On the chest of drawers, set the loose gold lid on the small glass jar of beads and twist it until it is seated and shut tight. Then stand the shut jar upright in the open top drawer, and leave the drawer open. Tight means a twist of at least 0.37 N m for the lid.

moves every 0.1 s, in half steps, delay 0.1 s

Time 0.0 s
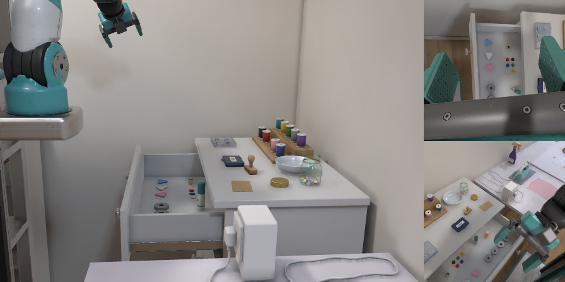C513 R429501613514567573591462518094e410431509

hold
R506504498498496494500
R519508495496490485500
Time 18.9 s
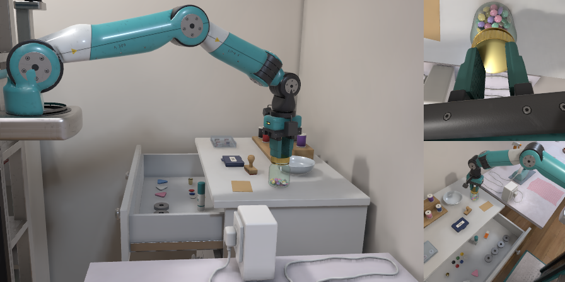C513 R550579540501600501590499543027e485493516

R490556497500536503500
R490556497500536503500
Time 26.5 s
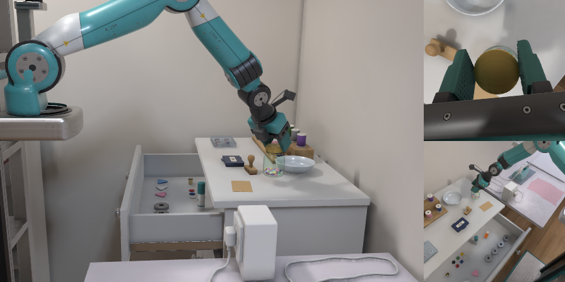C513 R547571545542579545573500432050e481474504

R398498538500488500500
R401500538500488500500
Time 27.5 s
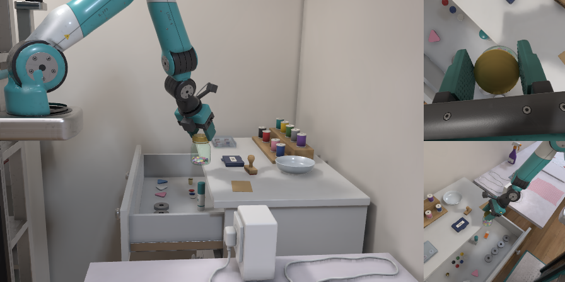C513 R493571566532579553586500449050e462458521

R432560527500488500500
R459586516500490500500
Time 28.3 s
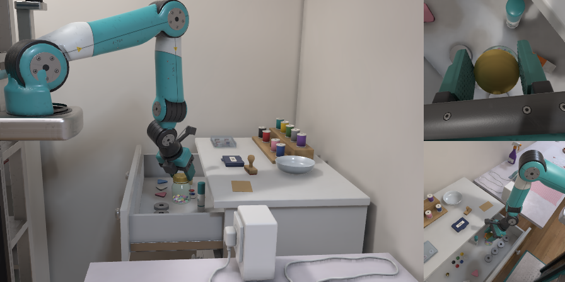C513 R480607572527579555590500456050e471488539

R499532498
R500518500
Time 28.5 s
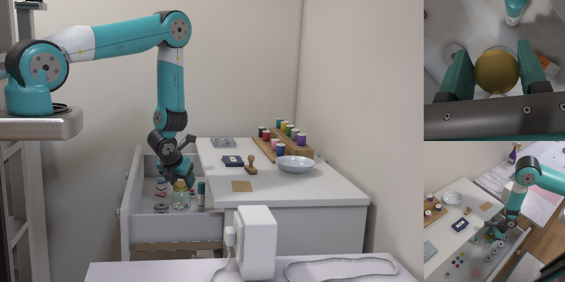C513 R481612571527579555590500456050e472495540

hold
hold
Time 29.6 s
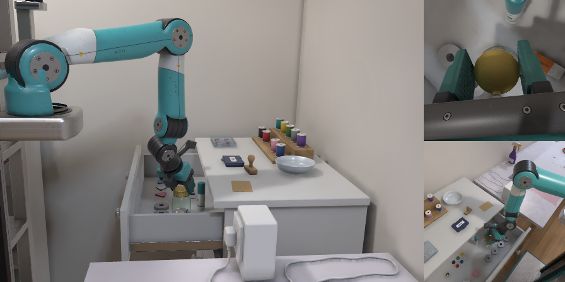C513 R481616571527579555590500456050e473500540

R500510500
R500510500
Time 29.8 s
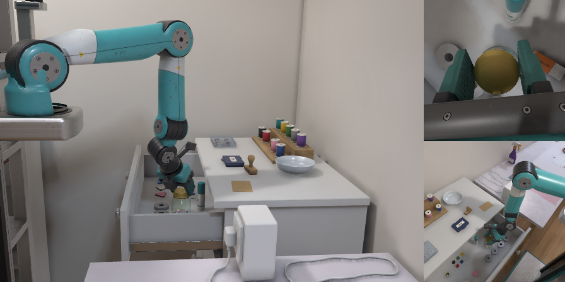C513 R481617571527579555590500456050e473501540

R500500500
hold
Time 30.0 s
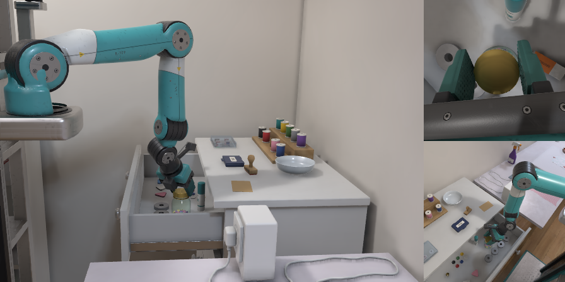C513 R481618571527579555590500456050e474501540

hold
hold
hold
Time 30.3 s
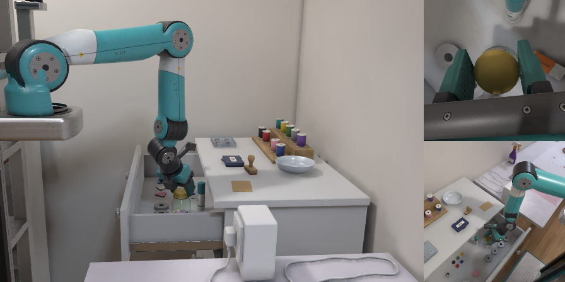C513 R481618571527579555590500456050e473501540

hold
R500500500500500500518
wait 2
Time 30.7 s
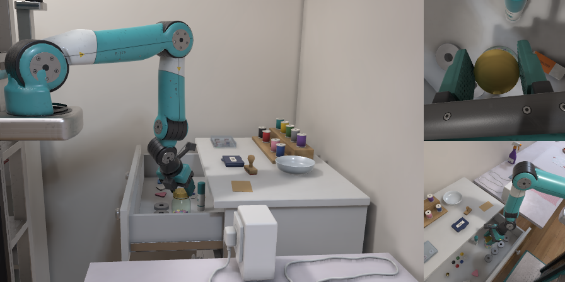C513 R481618571527579555590500456058e473501540

hold
hold
R500490500
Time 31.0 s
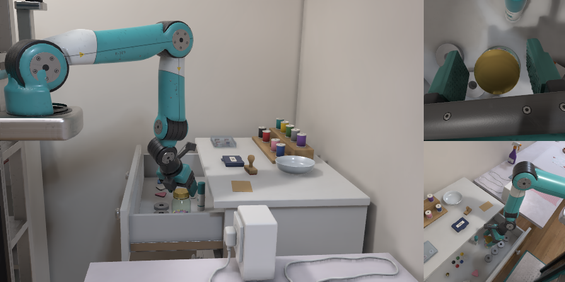C513 R481618571527579555590500456068e473501540

R500476500
R497454500
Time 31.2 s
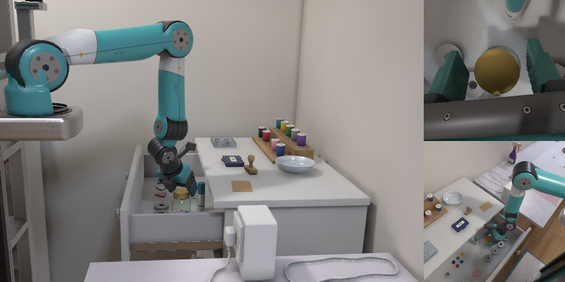C513 R481617571527579555590500456068e473501540

R496434498
R493414490
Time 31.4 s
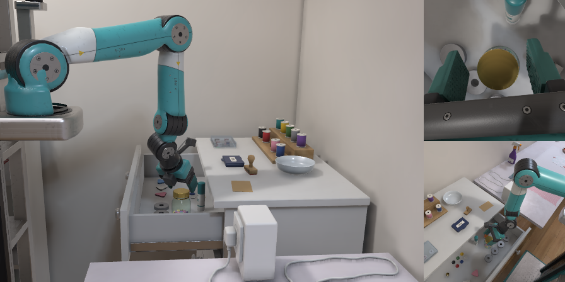C513 R480612571527579555590500456068e473496540

R488406484
R483410481
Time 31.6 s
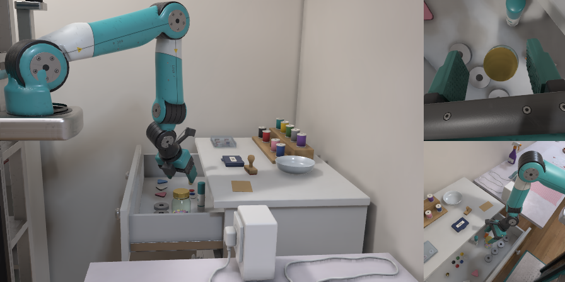C513 R480603570527579555590500456068e471487538

R481426479
R485446484
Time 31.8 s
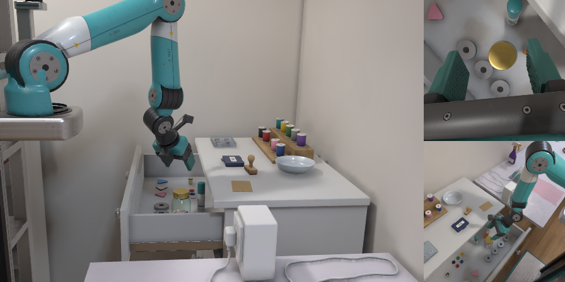C513 R478593568527579555590500456068e467477535

R490468490
R496486495
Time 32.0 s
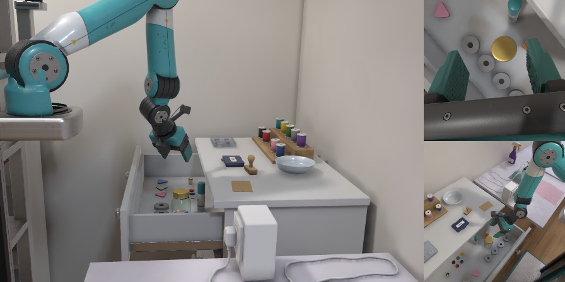C513 R476587566527579555590500456068e465471533

hold
R500500500
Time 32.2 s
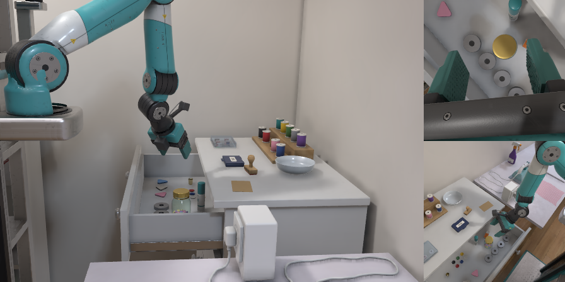C513 R475585566527579555590500456068e464469532

hold
hold
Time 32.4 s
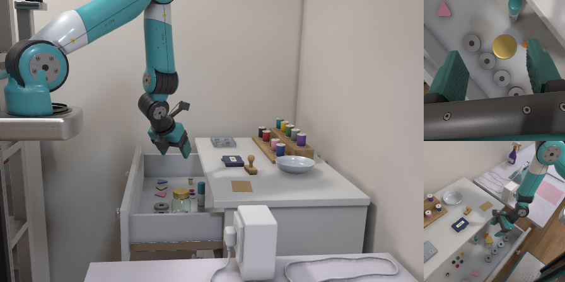C513 R476585566527579555590500456068e464469532

hold
hold
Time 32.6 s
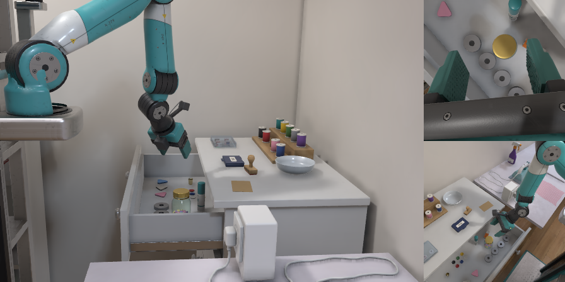C513 R475585566527579555590500456068e464469532

hold
hold
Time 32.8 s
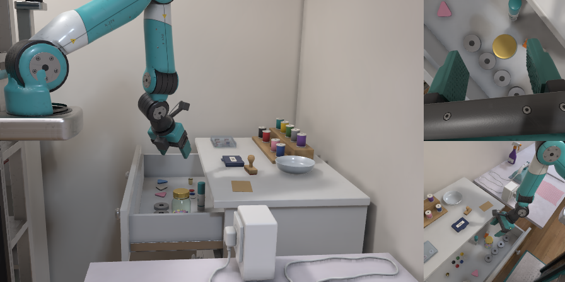C513 R475585566527579555590500456068e464469532

hold
hold
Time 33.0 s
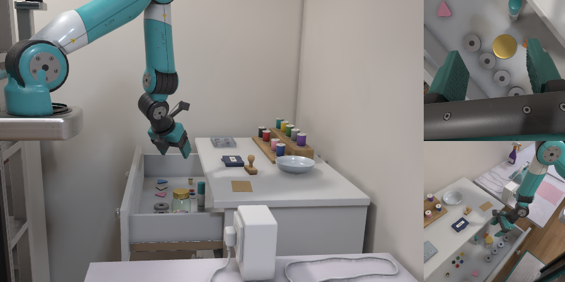C513 R475585566527579555590500456068e464469532

done
